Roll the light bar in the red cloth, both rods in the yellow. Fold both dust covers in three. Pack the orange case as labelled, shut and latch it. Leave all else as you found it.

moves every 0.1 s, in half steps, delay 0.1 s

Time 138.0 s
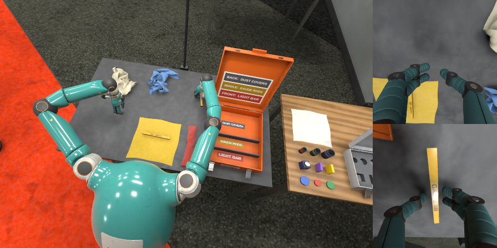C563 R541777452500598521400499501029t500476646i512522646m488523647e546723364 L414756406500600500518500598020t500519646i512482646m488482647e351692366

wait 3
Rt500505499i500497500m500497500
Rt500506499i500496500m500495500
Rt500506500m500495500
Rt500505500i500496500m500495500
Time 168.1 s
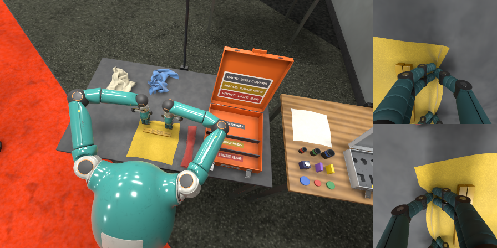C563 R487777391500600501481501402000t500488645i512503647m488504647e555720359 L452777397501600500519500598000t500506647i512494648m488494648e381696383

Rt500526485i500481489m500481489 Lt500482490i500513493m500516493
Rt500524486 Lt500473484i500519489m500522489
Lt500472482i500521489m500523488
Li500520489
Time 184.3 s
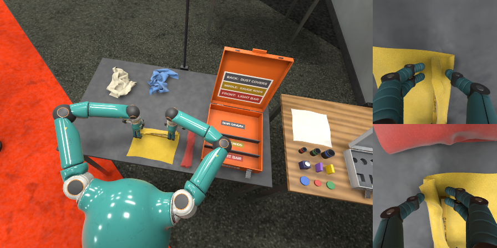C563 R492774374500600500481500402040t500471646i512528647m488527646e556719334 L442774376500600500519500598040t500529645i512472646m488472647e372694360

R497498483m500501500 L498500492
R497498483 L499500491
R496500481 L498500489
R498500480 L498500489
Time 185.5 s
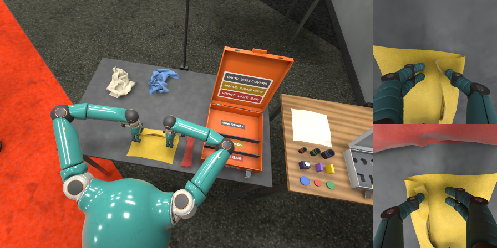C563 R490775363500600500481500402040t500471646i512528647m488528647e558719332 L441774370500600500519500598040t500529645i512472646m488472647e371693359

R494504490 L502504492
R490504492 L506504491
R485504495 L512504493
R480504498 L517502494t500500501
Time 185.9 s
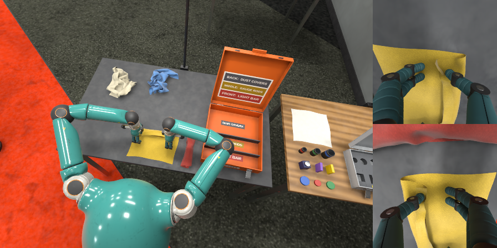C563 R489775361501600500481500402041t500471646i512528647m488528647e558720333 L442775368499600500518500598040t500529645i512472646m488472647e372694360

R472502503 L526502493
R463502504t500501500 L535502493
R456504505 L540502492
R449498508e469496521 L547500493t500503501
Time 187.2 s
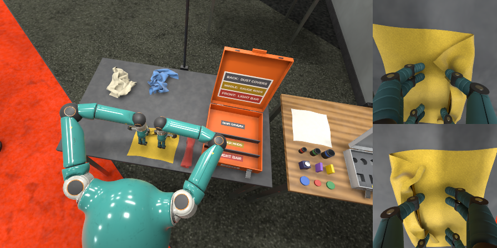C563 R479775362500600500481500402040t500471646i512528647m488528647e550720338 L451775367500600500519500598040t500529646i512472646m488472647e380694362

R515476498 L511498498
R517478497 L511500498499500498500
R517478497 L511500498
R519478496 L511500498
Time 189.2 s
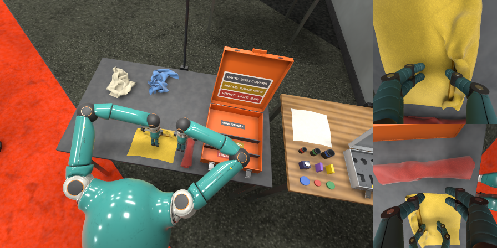C563 R508759352500600500481500402040t500471646i512528647m488528647e572711317 L470775364500600500519500598040t500529646i512472646m488472647e397694363

R531494481 L527500495
R530496484 L527500495
R531498486 L530500496
R531498486 L532500495
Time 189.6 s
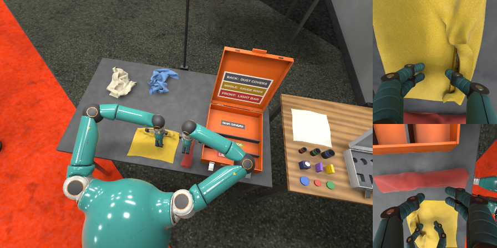C563 R514758349500600500481500402040t500471646i512528647m488528647e577710310 L476775363500600500519500598040t500529646i512472646m488472647e403695363

R529498487 L531500493
R527500486 L531500493
R527500486 L529500494
R526500489 L528502492
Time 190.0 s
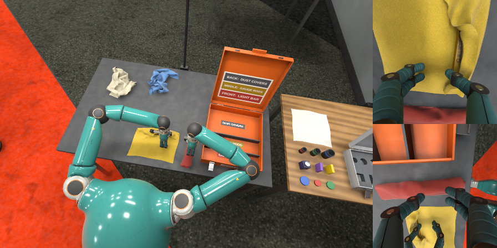C563 R521758345500600500481500402040t500471646i512528647m488528647e581709301 L484775362500600500519500598040t500529646i512472646m488472647e411696362

R524500493e508490474 L525502492
R520500495 L525502492
R517500497 L524502490
R517500497 L524502490
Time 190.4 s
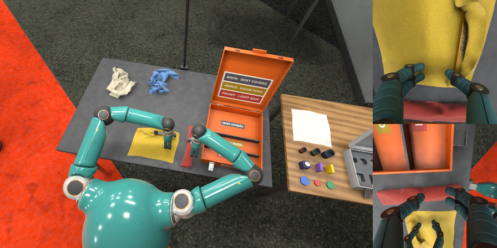C563 R526758344500600500481500402040t500471646i512528647m488528647e583708296 L489775360500600500519500598040t500529646i512472646m488472647e417697361

R515500498 L524502490
R514500496 L523502491
hold
L503500498
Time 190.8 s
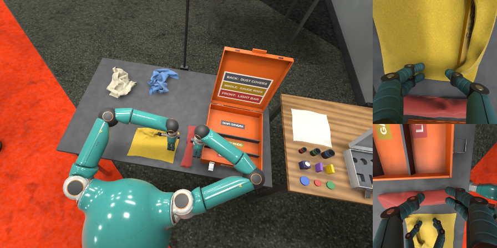C563 R529758343500600500481500402040t500471646i512528647m488528647e584708293 L494776358500600500519500598040t500529646i512472646m488472647e421698360

hold
hold
hold
R492500507501500509500 L494482501498500489500
R485502514502500520500 L486466504498500480500
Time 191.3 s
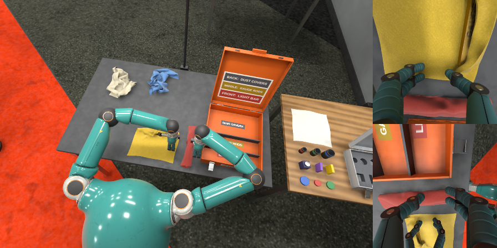C563 R528758344500600500481500402040t500471646i512528647m488528647e584708293 L493776358500600500519500598040t500529646i512472646m488472647e421698360

R479502520505500523500 L479462508495500477500
R474502523503500521500 L476468510495500480500
R467502527501500513500 L469476514497500488500e443488506
R460502534501500506500 L463484520
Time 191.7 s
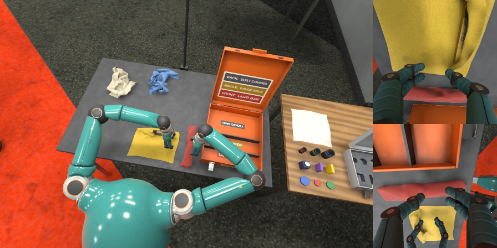C563 R524758347486599502481499402040t500471646i512528647m488528647e584709292 L490769359515599497519500598040t500529646i512472646m488472647e408695363

R454502540 L456488524
R450502542 L451492527
R449502543 L449494528
R448504541e464506564 L451494527
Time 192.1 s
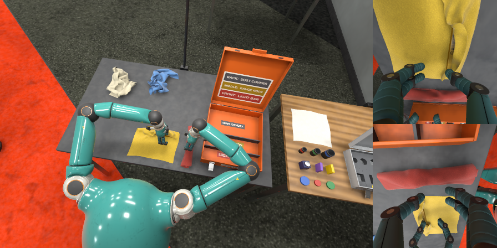C563 R514759355483598502481499402040t500471646i512528647m488528647e580711304 L481766364517598497519500598040t500529646i512472646m488472647e397694363

R449506540e466504556 L455496527
R451506539 L458498528
R453510535 L464502529
R457512533 L470502528
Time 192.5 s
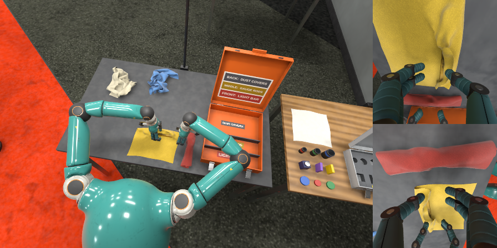C563 R503760364483599502481499402040t500471646i512528647m488528647e572713317 L471765370517598497519500598040t500529646i512472646m488472647e388695363

R459516532 L476506526
R459518529 L479508527
R458518528 L479508527
R459518529 L479508527
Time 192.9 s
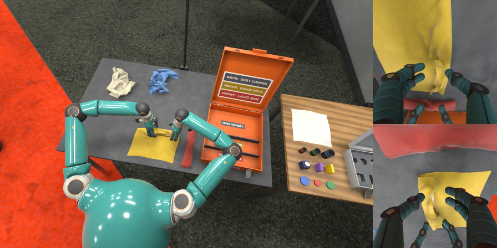C563 R494763371483599502481499402040t500471646i512528647m488528647e565716326 L466766376517598497519500598040t500529646i512472646m488472647e383697363

R459518529 L479508527
R463518527e465504528 L482508525e490502499
R477512516 L489504516
R491504505
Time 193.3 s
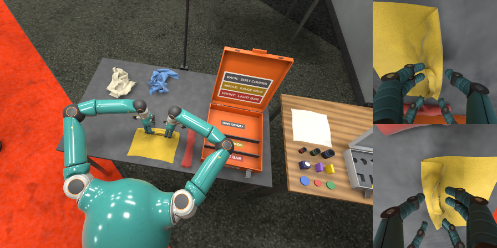C563 R485767377483599502481499402040t500471646i512528647m488528647e557718333 L461768381517598497519500598040t500529646i512472646m488472647e380698363

R500500500
hold
L502502499
R499508498 L501508497
R501516497 L500516496
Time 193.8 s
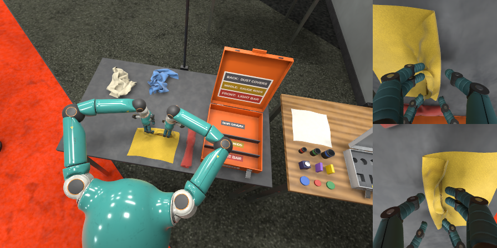C563 R484768377483599503481499402040t500471646i512528647m488528647e556718334 L461768382517598497519500598040t500529646i512472646m488472647e380698363

R501518497 L499520498
R501518497 L499520498
R499516494 L500518496
R498514492 L499514491
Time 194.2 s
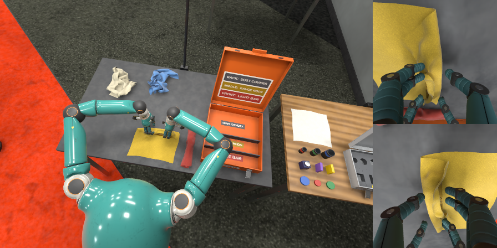C563 R484771377483599503481500402040t500471646i512528647m488528647e557719334 L461771381517598497519500598040t500529646i512472646m488472647e380699364

R498510489 L499510487502500499500
R499508487 L498508485
R497504483 L497504483
R496502481 L496500481
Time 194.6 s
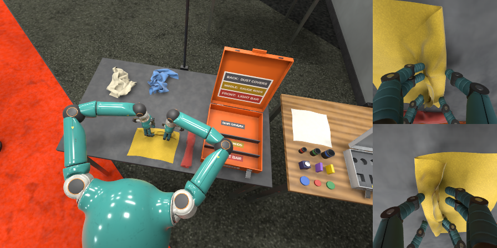C563 R484774374483599503481499402040t500471646i512528647m488528647e558721333 L461774378517598497519499598040t500529646i512472646m488472647e379700364

R498500480 L498500480
R497500479 L498500480
R497502479 L497500479
R496502481 L497500479
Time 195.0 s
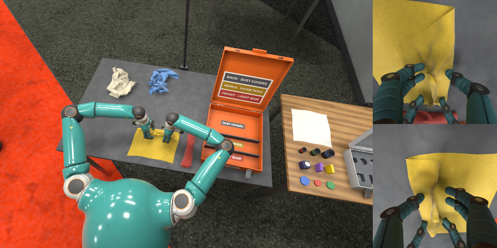C563 R483774370483598503481500402041t500470646i512528647m488528647e559721332 L460774375518598498519499598041t500530646i512472646m488472647e378699363

R498502480 L495502477
R498504480 L495504477t500498499
R497506479 L495506477t500497499
R497508479 L495508477
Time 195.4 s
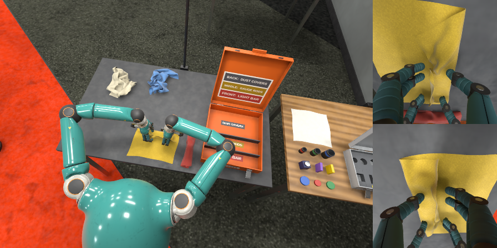C563 R483774366483598503481500402041t500470646i512528647m488528647e560721331 L459774370518598498519499598042t500531646i512472646m488472647e376698363

R497510479 L495510477t500496499
R497512479t500502499 L495512477t500496500e502496499
R497514479 L495514477
R497516479 L495516477t500496500
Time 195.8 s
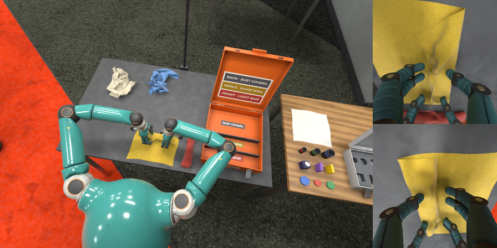C563 R482774362483598504481501402041t500470645i512528647m488528647e561720330 L458774366518598499519498598041t500531645i512472646m488472647e375697362

R497516479 L494518475
R497514479 L495516477
R498512485t500501502 Lt500499501
Lt500501502
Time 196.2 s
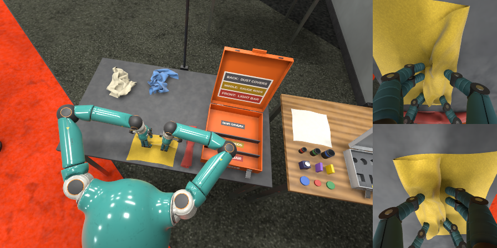C563 R481775358483598504481500402040t500471644i512528647m488528647e562721330 L458775361518598499519497598037t500526644i512472646m488472646e375696362

Rt500501501 Lt500503502
L496514498t500505502
Lt500506502
Lt500506503
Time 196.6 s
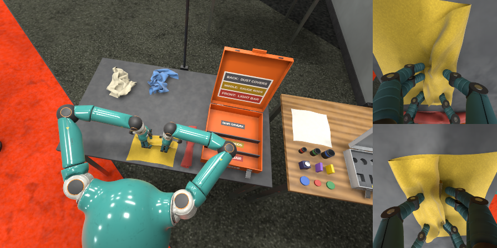C563 R481776357483598503481499402040t500471646i512528647m488528647e562722330 L458775361518598499519497598035t500524644i512472646m488472646e375696362

Lt500507503
Rt500501499 Lt500507503
Lt500507502
Rt500500499
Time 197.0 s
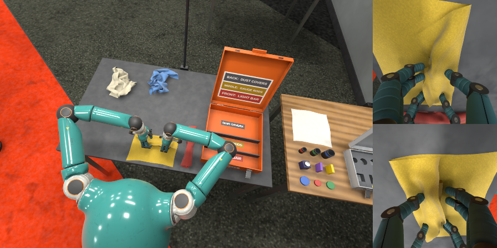C563 R481776357483598502482499402040t500472646i512528647m488528647e562722330 L458776361518598498519498598042t500531647i512472646m488472646e375697362

Rt500499500
Lt500498499
Lt500496498
hold
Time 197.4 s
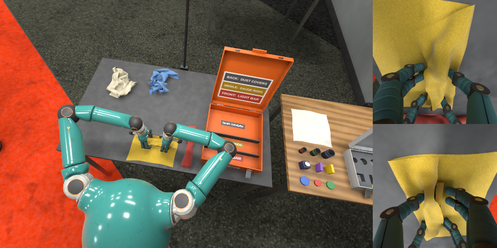C563 R481776357483598502482499402040t500471645i512528647m488528647e561722330 L457776361518598498519499598044t500533647i512472646m488472646e375697362

Lt500496499
hold
Lt500497499
Lt500497499
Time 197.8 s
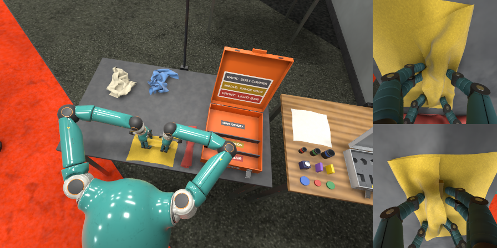C563 R481776357483598502482499402040t500471645i512528647m488528647e561722330 L457776361517598497519499598041t500530646i512472646m488472646e375697362

hold
Lt500498500
hold
Rt500503500i500496500m500497500 Lt500496500i500503500m500503500
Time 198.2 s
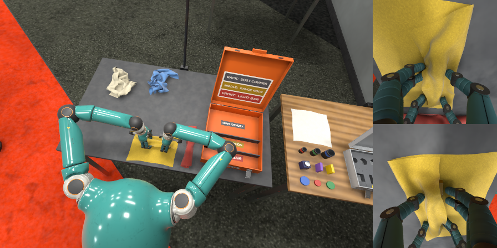C563 R481776357483598502482499402040t500471645i512528647m488528647e562722330 L457776361517598497519499598039t500529645i512472646m488472646e375697362

R501492502t500505500i500494500m500495500e502490499 L500494500498500501500t500495500i500504500m500505500
R501484502e499484498 L499486503i500504500e501494497
R501480502502502499500t500505500i500494500m500495500 L499482503498500501500t500495500i500504500m500505500e502488496
R499480503t500505500m500495500 L499482503t500495500i500504500m500505500
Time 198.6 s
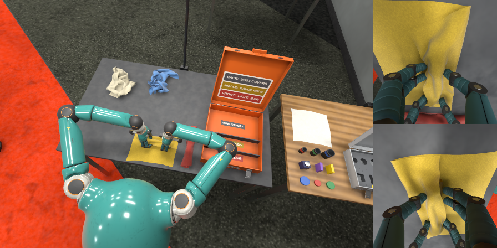C563 R481774357483598503481499402031t500476645i512523647m488524647e562720330 L457774361517598497519500598032t500525645i512476646m488476646e375697362

R500484500500500500500t500501500i500498500m500499500 L497486502498500501500i500504500
R500480500t500509497i500492498m500493498 L492482502499500503500t500496499m500503499
R503480498500500496500t500502499i500497499m500498499 L487482501499500505500t500487495i500510497m500510497
R504480495499500491500t500508498i500493498m500493499 L479482501501500509500t500498500i500501500m500501500
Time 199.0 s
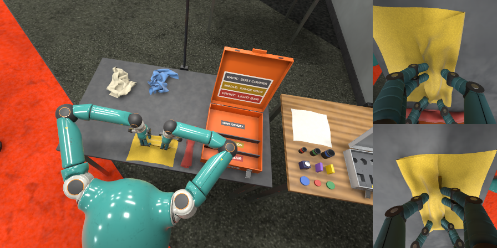C563 R481770358483599503481500402019t500482644i512517646m488519646e561718330 L456771361515599496519501598022t500519645i512480646m488481646e375695361

R503480493498500489500t500497502i500503501m500501501 L474482499502500511500t500494498i500505499m500505499
R505478492497500488500 L470480497503500512500t500507503i500497502m500496502
R504478491497500488500 L470482497501500513500
R504480491497500488500 L470482497501500513500
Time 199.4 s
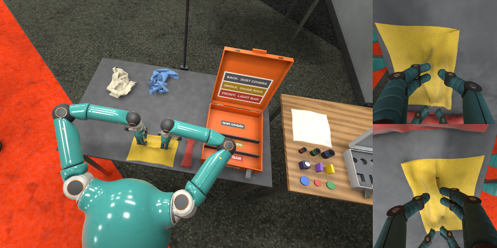C563 R482765356492600502481500402021t500481645i512518647m488519646e558713332 L449766361506600497519502598018t500518645i512483646m488483646e373691359

R505480492498500489500 L470482497502500511500
R505480492498500489500 L470482497502500511500
R501486495 L481488500
L493496500500500504500
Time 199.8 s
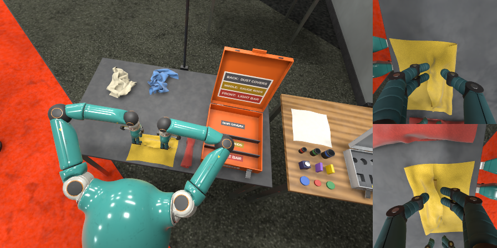C563 R483761354499600501481501402022t500480646i512519647m488519646e556711333 L444763361499600498519502598022t500520646i512482647m488482647e371689358

R500500500499500498500 L500500500
hold
hold
hold
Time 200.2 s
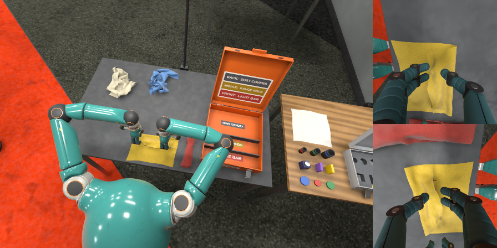C563 R483761354500600500481500402022t500480646i512519647m488519646e555710333 L444763361498600498518502598022t500520646i512482647m488482647e371689357

hold
R499506505t500493500i500508500m500507500 L507504503t500507500i500493500m500493500
R496512509t500484500i500516500m500516500 L513508506502500499500t500515500i500484500m500484500
R496514512t500477500i500523500m500523500 L514510508t500522500i500477500m500477500
R496514512t500474500i500526500m500527500 L514510508501500497500t500526500i500473500m500473500
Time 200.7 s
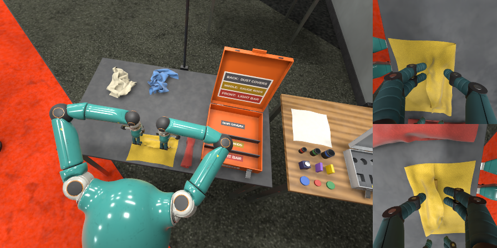C563 R483763356500600500481500402049t500466646i512532647m488532647e554711334 L446764362499600499518501598048t500533646i512468647m488469647e373689358

R497514511t500481500i500520500 L514510508t500520500i500479500m500479500
R497514511 L514508508502502499500
R497514511 L513508506i500495499m500495499
R496514509 L510510505502500499500
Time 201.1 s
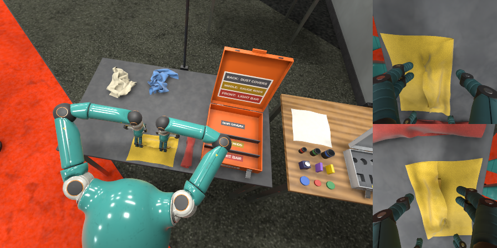C563 R482766358500600500481500402086t500448646i512551647m488551647e554713335 L448766363500600500519501598086t500552646i512449647m488449647e375690359

R497514507 L508514505
R498516504 L507514503
R498516501 L504516502
R500516500 L501516502e505500501
